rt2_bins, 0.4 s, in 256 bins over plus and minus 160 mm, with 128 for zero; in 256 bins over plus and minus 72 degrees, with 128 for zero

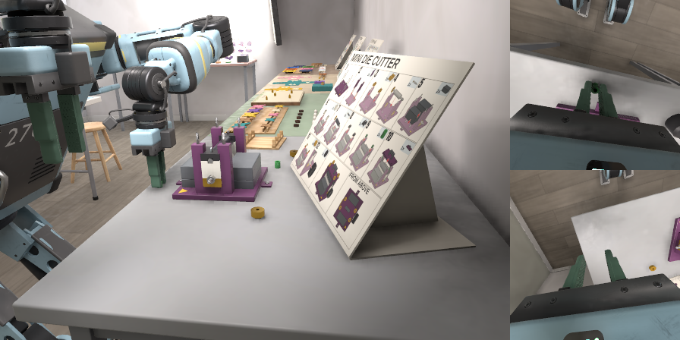R 370 -284 187, 0 -1 -100, 1 100 -1, 37. L 329 51 17, 0 0 -100, 0 100 0, 15. Base. Camera 689 -704 311, -18 93 -33, 98 17 -4

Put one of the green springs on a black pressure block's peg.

0 128 128 128 128 128 128 170 128 128 135 128 128 128 255 128 128 128
